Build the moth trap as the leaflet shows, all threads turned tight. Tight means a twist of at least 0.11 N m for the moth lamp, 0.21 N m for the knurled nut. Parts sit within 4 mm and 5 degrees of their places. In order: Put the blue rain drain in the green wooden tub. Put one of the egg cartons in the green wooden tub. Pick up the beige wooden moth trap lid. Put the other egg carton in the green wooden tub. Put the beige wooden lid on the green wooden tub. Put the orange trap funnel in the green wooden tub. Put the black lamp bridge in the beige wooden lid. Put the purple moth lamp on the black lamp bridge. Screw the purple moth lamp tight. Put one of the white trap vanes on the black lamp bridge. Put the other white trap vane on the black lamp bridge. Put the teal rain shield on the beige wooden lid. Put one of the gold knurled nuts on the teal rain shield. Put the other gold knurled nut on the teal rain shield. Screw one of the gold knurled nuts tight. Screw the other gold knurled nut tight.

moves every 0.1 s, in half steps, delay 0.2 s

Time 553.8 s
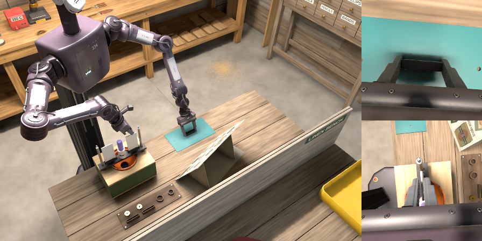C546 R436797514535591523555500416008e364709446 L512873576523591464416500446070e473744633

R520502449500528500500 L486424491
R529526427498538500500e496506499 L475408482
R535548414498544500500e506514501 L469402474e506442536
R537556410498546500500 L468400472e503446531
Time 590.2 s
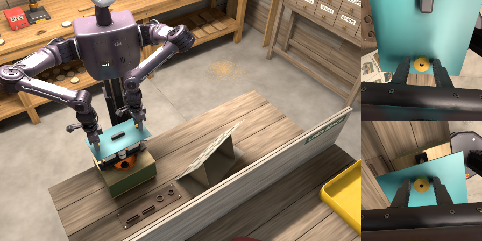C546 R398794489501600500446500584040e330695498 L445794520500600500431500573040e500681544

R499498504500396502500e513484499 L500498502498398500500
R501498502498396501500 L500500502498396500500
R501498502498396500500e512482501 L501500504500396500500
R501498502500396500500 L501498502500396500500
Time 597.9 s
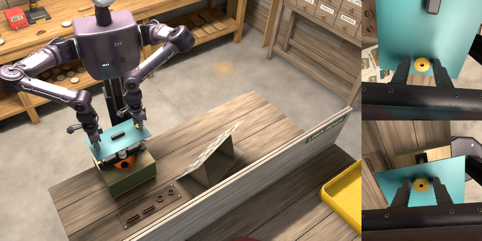C546 R398794489501600500446500584040e330696498 L445794520500600500432500573040e500681544

R501500504500396502500 L501500504500396500500
R501498502500396502500e513480499 L500500502500396500500
R500498502498396500500 L500500502500396500500
R501498502498396500500 L501498502500396500500e512520501
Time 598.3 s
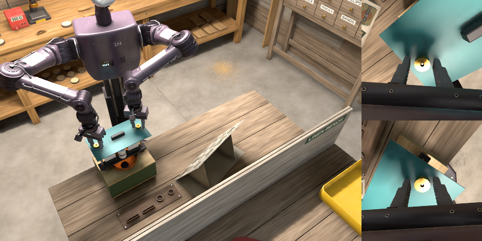C546 R398794489501600500402501521040e331692498 L445794520500600500400500503040e504687544

R499500504500396500500e502500499 L501498504500396500500
R501498502500396500500 L501500504500396500500
R500498502498396500500 L500500502500396500500
R501498502498396500500e502504499 L501500502500396500500
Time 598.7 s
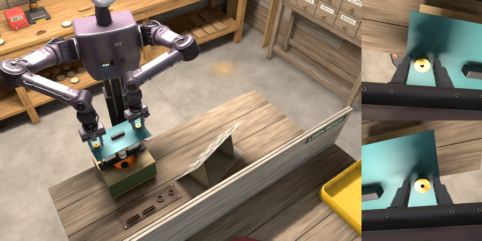C546 R398794489501600500416501446040e333689498 L445794520500600500427500431040e506692544

R501498504500396500500 L501498502498396500500e506510501
R500500502500396500500 L500498502498396500500e498492500
R500498502498396500500e505508497 L500498502500396500500
R499498504498396500500 L499500504500396500500e500508498
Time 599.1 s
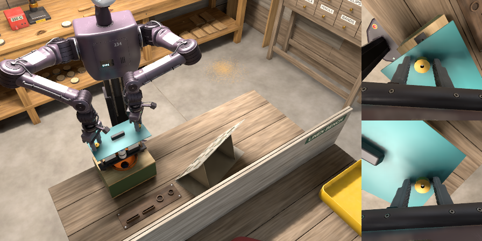C546 R398795489501600500479501402040e333689499 L445794520500600500498500400040e508696544

R500500502500396500500 L500500502500396500500e500494500
R502498500498396500500 L500498502500396500500
R501498502498396501500 L501498502500396500500e504514499
R501498504498400501494 L501500504500402502494
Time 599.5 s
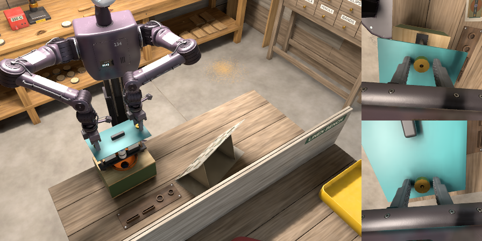C546 R398795489501600500555500416040e333688499 L445794520500600500569500428040e507696544

R499498504500428500500 L501500504500428502500
R501498502500458500500 L501500502500458500500
R500498502500482500494 L500498502500482500500
L500498502500494500494
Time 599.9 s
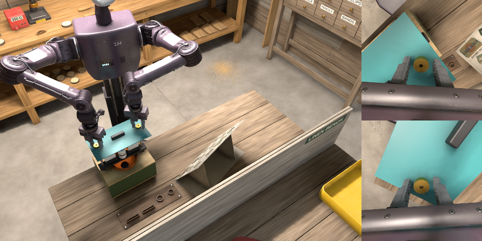C546 R398794489501600500595499470036e335685499 L445794520500600500599500488040e509699544

R500500502500500500494
L501498502500500500494
R501498502500500500494
L501500502498502500494
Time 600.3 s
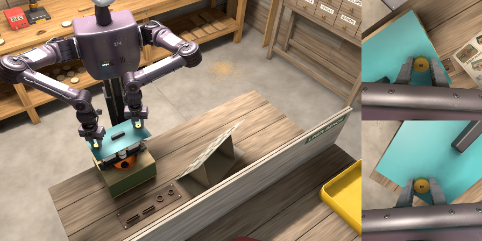C546 R397794489501600500598499478027e335685499 L445794520500600500600500497030e509700544

R501498502500500500494
L501500502500500500494
hold
hold
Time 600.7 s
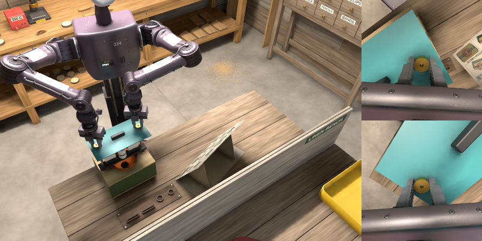C546 R397794489501600500598499478027e335685499 L445794520500600499600500496026e509700544

R501498502500544500500 L503500503500544500500e492488498
R501500502500588500500 L503500503500588498500
R501500502500604500500 L503500503500602498500
R501498502500604500500 L503500503500604498500e490478498
R501500502502604500500 L503500503500604498500
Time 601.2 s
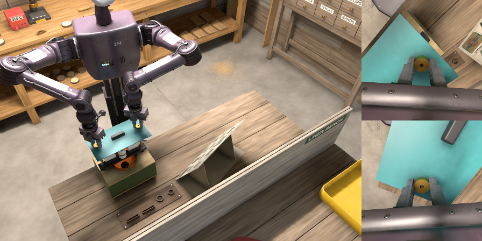C546 R398794489501600500580499440027e334688498 L444794520500600500590500456025e508697544

R501500504502604500500 L503500503500604498500e488476497
R501500504500604500500 L503500503500604498500
R499500504500604500500e496514499 L503500503500604498500e486476497
R501500504500604500500 L503500503498604500500
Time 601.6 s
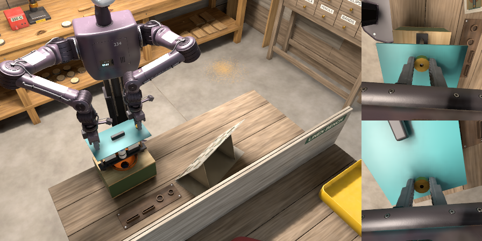C546 R398794489501600500524500403027e332691498 L444794520500600500541500409025e507693544

R501500504502604500500 L503500503498604500500e485472501
R501500504502604500500 L503500503499604498500
R501500506500604498500 L501500502499606498500
R501500506500604498500e498510500 L501500502500604500500
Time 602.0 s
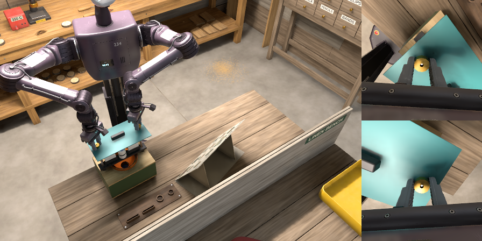C546 R398795489501600500448500415027e331694498 L445794520500600500465500406025e504687544

R501500506502604499500 L501500502500604500500
R501500506502604500500 L503500503500604500500e480474499
R503500507502604500500 L501500502498604500500
R503500507502604499500 L501500502498604500500
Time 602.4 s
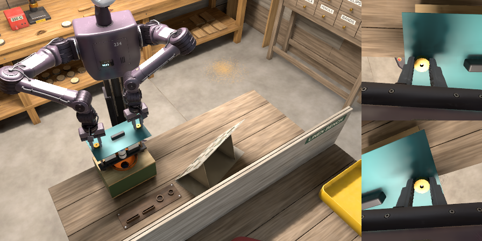C546 R397795489501600499403501477027e329697498 L445794520500600500409500459025e501682544

R503500507502604499500e502502500 L501500502500604500500e477474501
R503500507502604499500e506492499 L501500502500604500500
R503500507502604500500 L501500502500606500500
R503500505502604500500 L501500502500604500500
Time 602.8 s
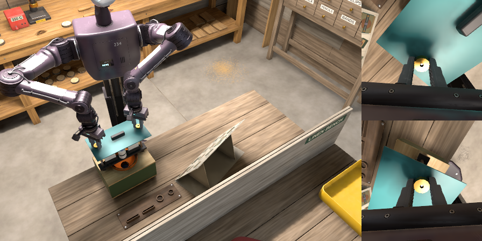C546 R397795489501600500415501553027e329699498 L445795520500600500407500536025e497676545

R503500505502604499500e504500499 L501500502500604500500e485488501
R503500505500604498500e506488499 L501500502500604500500e492498498
R503500505500604500500 L501500502500604500500e499502498
R503500505500604500500 L501500502500604500500e499500498
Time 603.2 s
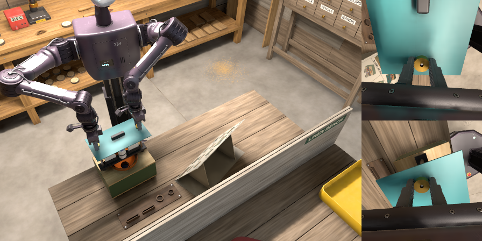C546 R397795489501600500478500597027e329700498 L445795520500600500460500592025e492672545

R503500505500604498500e504498499 L501500502500604500500e494496499
R503500505500604498500 L501500502500604500500e498500500
R503500503502598499513e504502499 L501500502500598500515
R503498503502572499500 L501500502500572500500
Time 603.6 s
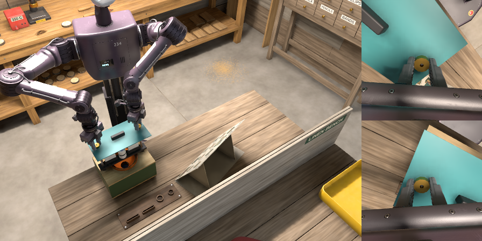C546 R397795489501600499553500585027e329699498 L445795520500600500537500593025e491671545

R503498503500542500500 L501500502500542500500
R503498503500518500500 L501500504500518500500
hold
hold
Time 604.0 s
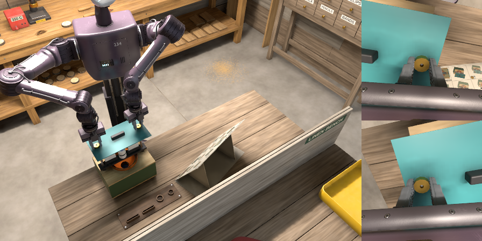C546 R397795489500600500590500544027e329699498 L445795520500600500580500560030e489669546

hold
R501500502500500500500 L501498502
hold
hold
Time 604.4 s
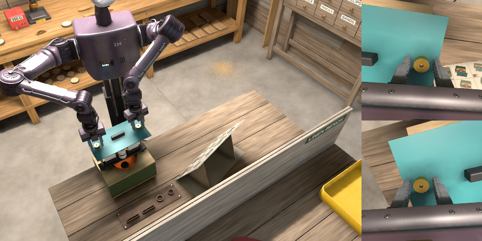C546 R398795489501600500591499542040e329700498 L445795520500600500581500559040e489669546

R499498504
hold
R501498502500494500500 L501500502498494500500
R501498502500456500500 L501500502498456500500
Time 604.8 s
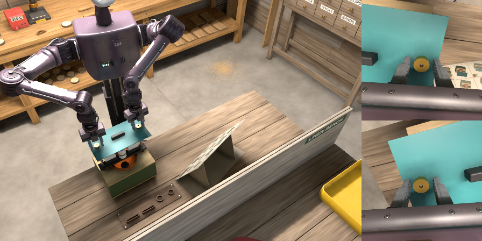C546 R398795489501600500591499542040e329700498 L445795520500600500581500559040e489669546

R501498502498416500500 L501498502500416500500
R501498502498400500500e506486499 L501498502500400502500
R501498502500398500500 L501500502500398502500
R501498504500396502500 L501500504500396500500
